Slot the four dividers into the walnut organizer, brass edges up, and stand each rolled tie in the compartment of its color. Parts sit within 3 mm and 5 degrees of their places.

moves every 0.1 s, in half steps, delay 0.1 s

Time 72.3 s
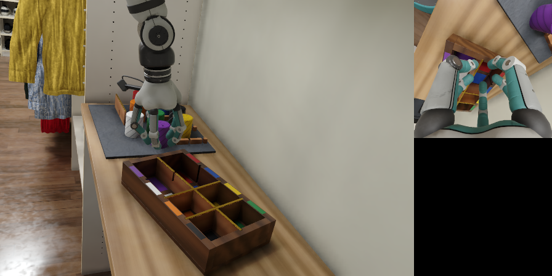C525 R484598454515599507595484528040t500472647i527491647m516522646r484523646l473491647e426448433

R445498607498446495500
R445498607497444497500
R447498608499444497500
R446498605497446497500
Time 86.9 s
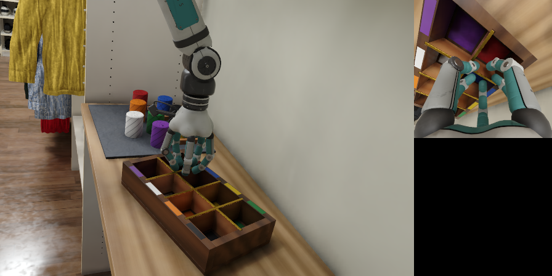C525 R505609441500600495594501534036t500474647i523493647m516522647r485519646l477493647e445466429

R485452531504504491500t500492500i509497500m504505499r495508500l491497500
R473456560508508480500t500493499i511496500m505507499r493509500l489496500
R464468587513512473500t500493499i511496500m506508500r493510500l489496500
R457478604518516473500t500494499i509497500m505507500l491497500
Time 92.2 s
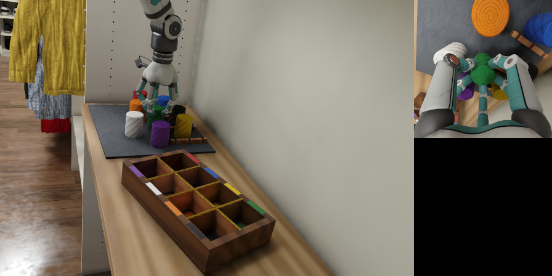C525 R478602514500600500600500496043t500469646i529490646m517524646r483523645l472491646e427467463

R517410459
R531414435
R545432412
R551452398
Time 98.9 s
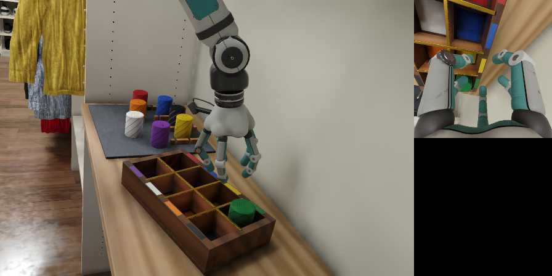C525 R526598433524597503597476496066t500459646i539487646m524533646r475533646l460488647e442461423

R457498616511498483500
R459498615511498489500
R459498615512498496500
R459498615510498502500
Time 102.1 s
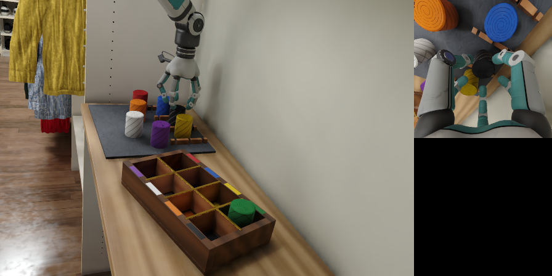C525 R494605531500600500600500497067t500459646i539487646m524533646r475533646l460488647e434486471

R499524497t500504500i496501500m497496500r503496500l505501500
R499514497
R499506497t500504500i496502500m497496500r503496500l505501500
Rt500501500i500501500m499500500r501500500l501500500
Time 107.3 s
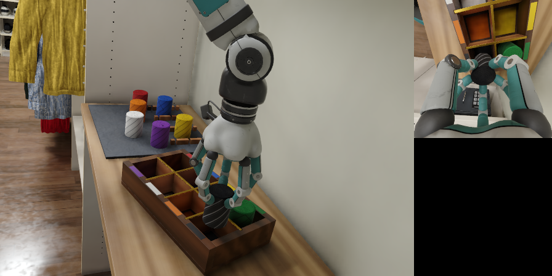C525 R521592390500600500590500456043t500471646i529491646m517525646r483524646l472491646e444463402

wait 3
R497498501m494491495r507492496l510505496
R497498503
hold
hold
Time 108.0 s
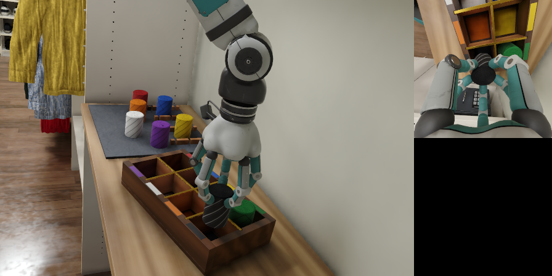C525 R521593391500600500590500456043t500471646i529491646m517524646r483525646l472492646e444463402

R498498499
hold
R498502499
R498510499
R498524499
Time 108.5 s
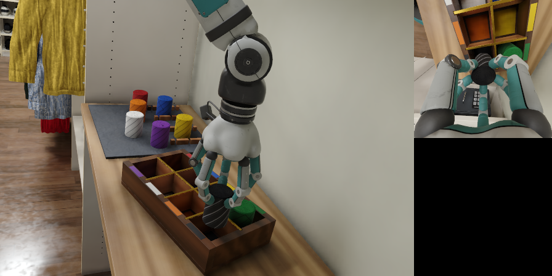C525 R521594391500600500590500456043t500471646i529491646m518524646r483525646l472492646e445464402

R498538499
R497546501i489505495m492492496r505491496l509504496
R497548501
R498540499
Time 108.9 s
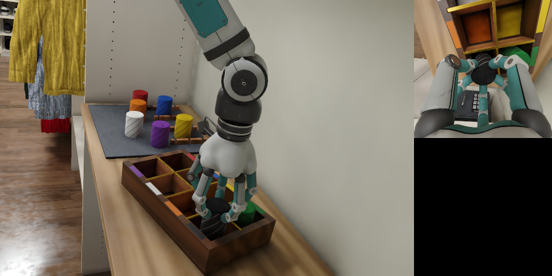C525 R521602391500600500590500456043t500471646i529491646m517525646r483524646l472492646e448468401

R498528499
R498516499
hold
Rt500504498i494502498m497495498r503496498l505502498
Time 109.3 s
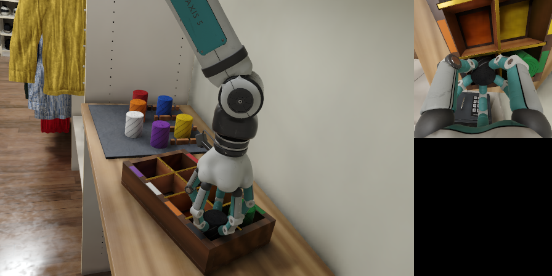C525 R521608391500600500590500456044t500471646i529492646m517525646r482524646l472492646e451472401

Rt500499500i500500501m500499500r501500500l501500500
Ri501500500m500501500r500501500l499500500
Rm500501500
Rt500499500i501500499m500501500r499500500l499500500
Rm501501500r499500500l499500500
Rt500495500i504498500m503504500r497504500l495499500
Rt500492500i507497500m505506500r496506500l493497500
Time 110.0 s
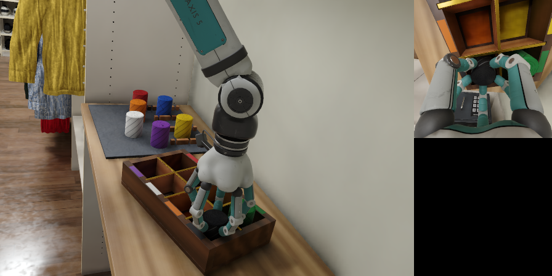C525 R521608391500600500590500456049t500468646i532491646m518527646r481526646l469491646e451472401

Rt500494500i505497501m504504500
Rm502501500r498502500l497498500
Ri500499500
Ri499500500
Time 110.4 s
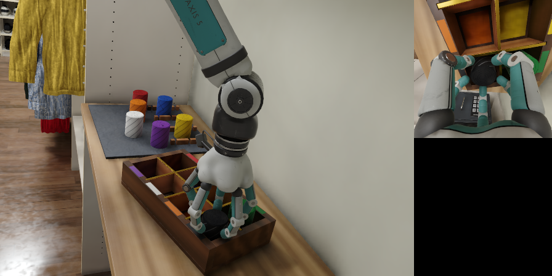C525 R521608391500600500590500456061t500461646i537488646m522531646r477531646l463488646e451472401

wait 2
R497486501t500497500i503499500m502502500r499502500l497499500
R497472503
R494466519499502497500
R490468539499502493500
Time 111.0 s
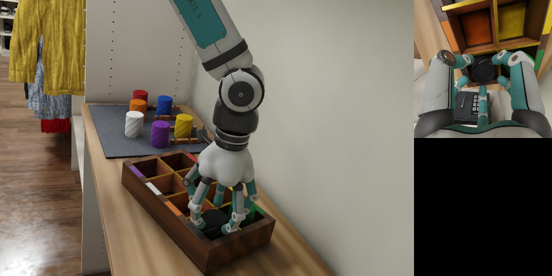C525 R521604393501600500589499455066t500459646i539487646m524533646r476533646l461488646e449469402

R484476571500502485500
R479484597500504478500
R476492616504504476500
R476496622506504474500
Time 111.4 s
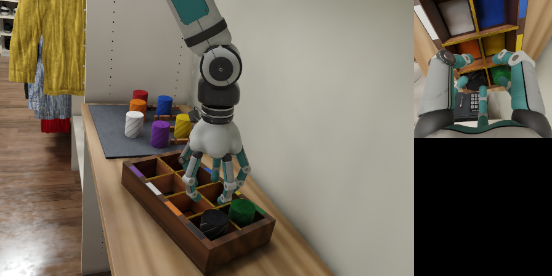C525 R518600412515599500587487453066t500458646i540487646m524533646r476533646l460488646e443460412

R476498622508506475500
R476500622510506480500
R476498622512506487500
R476498622513506495500
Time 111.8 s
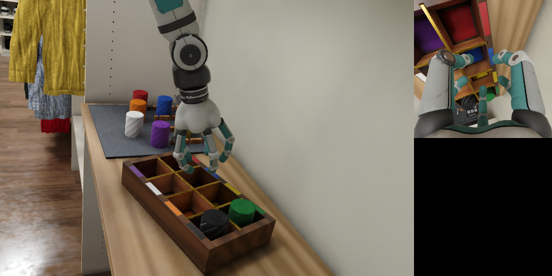C525 R514600436529596504583477449066t500458646i540487646m524533646r476533646l460488646e439457421

R478498623511504500500
R478500623509504504500
R478498623510506506500
R478498621509506510500
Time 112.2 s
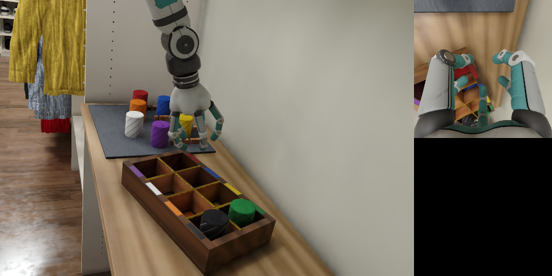C525 R508600467528595511580483443066t500458646i540487646m524533646r476533646l460488646e436458437

R480498622501506518500
R480498622497506523500
R480498622494504526500
R480498617489504526500
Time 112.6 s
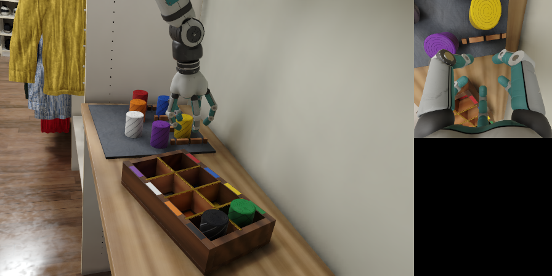C525 R504600494513599508580494440066t500458646i540487646m524533646r476533646l460488646e436465450

R482500601489504521500
R487502579492502514500
R491504548496502509500
R494504526498500506500
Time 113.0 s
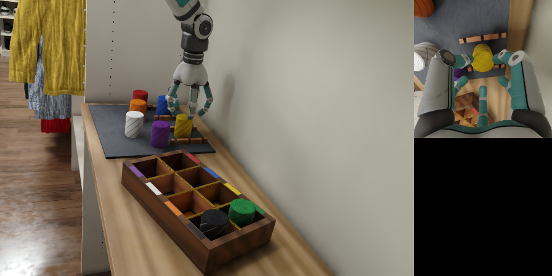C525 R501601511502600501579499438066t500458646i540487646m524533646r476533646l460488646e436474459

R496502509499500502500
hold
R499498497
hold
hold
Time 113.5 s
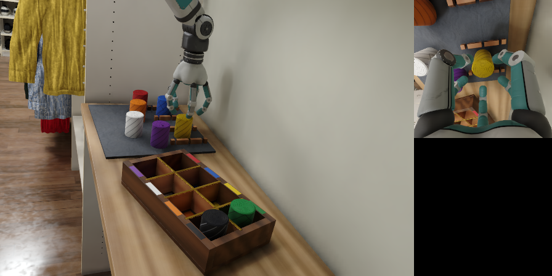C525 R500602514500600500579500438066t500458646i540487646m524533646r476533646l460488646e437478462

hold
R500496496
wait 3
R499504497
R500512496
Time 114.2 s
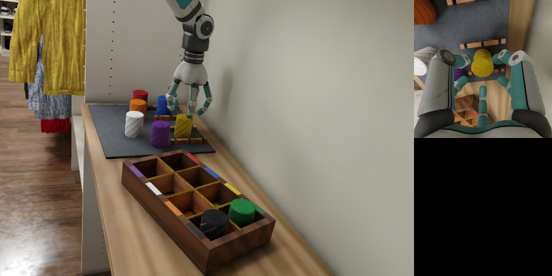C525 R501602513500600500579500438066t500458646i540487646m524533646r476533646l460488646e437478462

R498522495
R497528497t500501500i499501500m499499500r501499500l501500500
R499524497t500505500i496502500m497497500r503496500l504501500
R499514497
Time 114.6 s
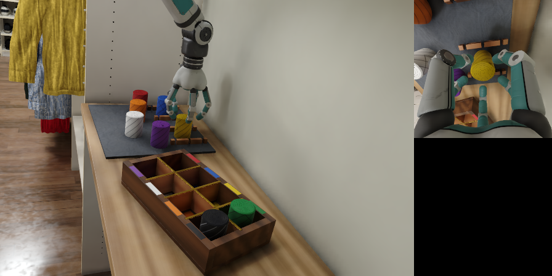C525 R500607513500600500579500438065t500459646i539487646m524533646r476533646l461488646e438481463

R499504497t500505500i495501500m497497500r503496500l504501500
Rt500501500i498500500m499499500r501499500l502500500
Rt500504499i493502498m496494498r504495498l506502498
Rt500502500i498501500m499498500r501498500l502501500
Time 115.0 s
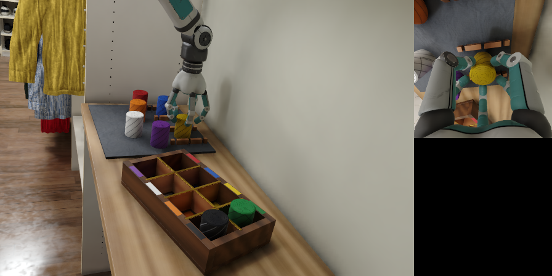C525 R501609513500600500579500438056t500464646i535489646m521530646r479529646l465488646e438482463

Rt500504500i496501500m498497500r502497500l504501500
Rt500503501i502499501m499498501r501498501l502501501
Rt500499501m498497501r502497501l503501501
Rt500499500m500499500r500501500l504501500
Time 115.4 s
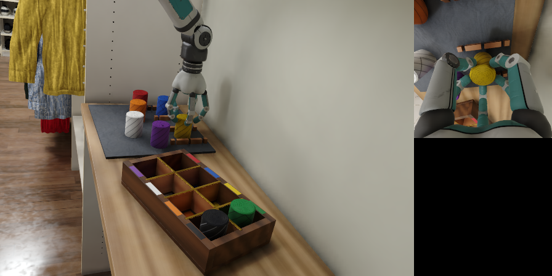C525 R501609513500600500579500438050t500467647i533490646m519527646r481526647l468490646e438482463

Rt500502499i499500500r500499500l501500500
Rt500506498i494502498m497496498r503495498l505502498
Rt500509497i490503496m494492496r506491496l509503496
Rt500510497i488504496m492489495r508489495l512504495
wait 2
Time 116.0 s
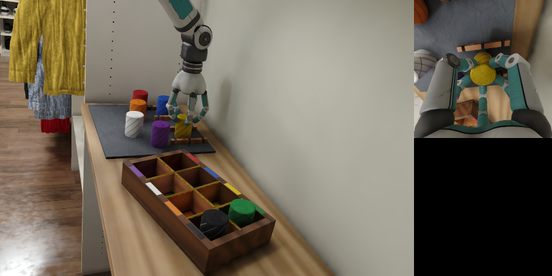C525 R501609513500600500579500438045t500469646i531490646m518525646r483524646l471490646e438482463

Rt500508497
Ri490504496
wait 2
R498486499
R499472497
R501454492m493491496r506492496l512504495
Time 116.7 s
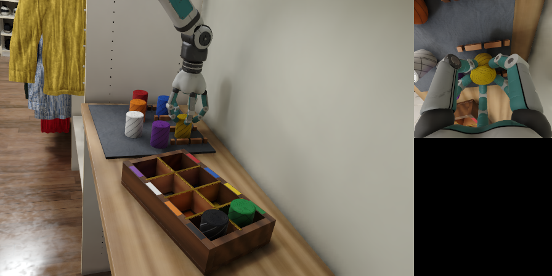C525 R501607513500600500579500438043t500471646i530490646m518524646r483523646l471490646e438480462

R502442479
R509442452500502500500
R517452423
R524464400500502500500
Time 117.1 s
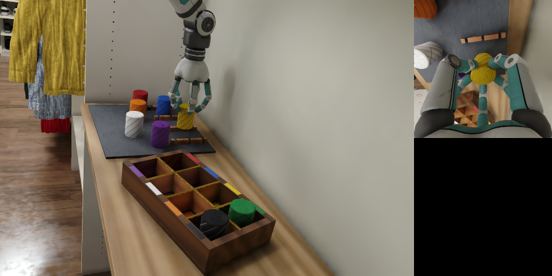C525 R502596506501600500578499437042t500471646i530490646m518524646r483523646l471490646e436471456

R527474388500504500500
R528484384499504502500
R528490384499504502500
R526494383500504500500
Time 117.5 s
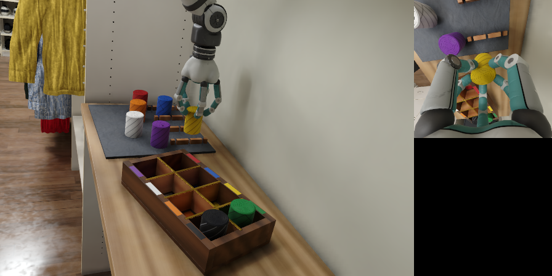C525 R508592482500600500577500436042t500471646i530490646m517524646r483523646l471490646e439464443

R526494383500504500500
R526496383498504499500
R527498381498504499500
R527498381500504500500
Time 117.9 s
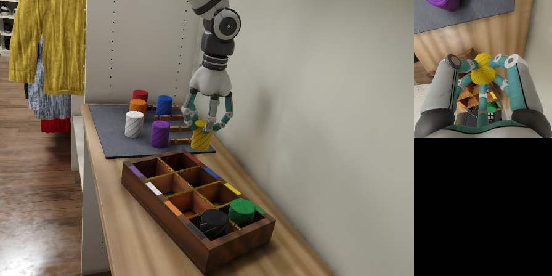C525 R515591457500600500574500433041t500472646i530490646m517524646r483523646l471490646e441462431

R526500383500504500500
R527500386498504499500t500505498i490505496m493492496l511505495
R526502390498504499500
R521502407
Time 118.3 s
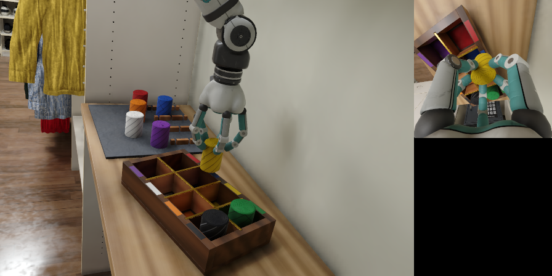C525 R521591432500600500572500431041t500472646i530490646m517524646r483523646l471490646e444463420

R517502427l511505496
R509502452
R504502474500502500500
R502500490l511505495
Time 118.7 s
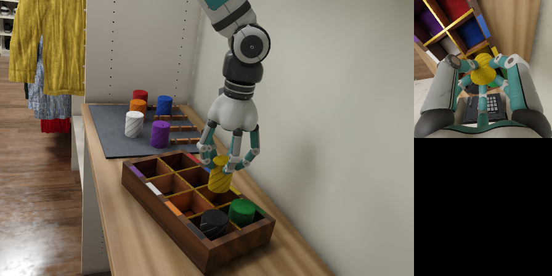C525 R524592418500600500572500431042t500472646i530490646m517524646r483523646l471490646e446464414

hold
hold
hold
hold
hold
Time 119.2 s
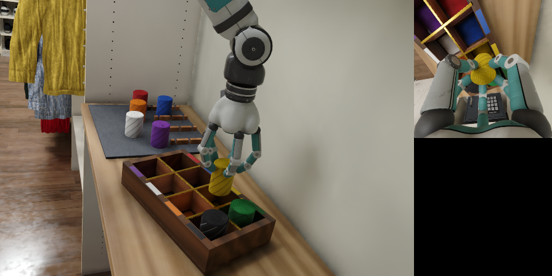C525 R524593417500600500571500430042t500472646i530490646m517524646r483523646l471491646e446464414

R496498500
hold
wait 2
R498506499
R498516499
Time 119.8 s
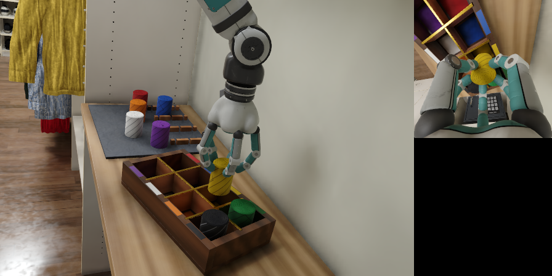C525 R524593418500600500571500430042t500472646i530490646m517524646r483523646l471491646e446465414

R498532499t500504498i491505496r507491495
R498542499
R498548499
R498546499
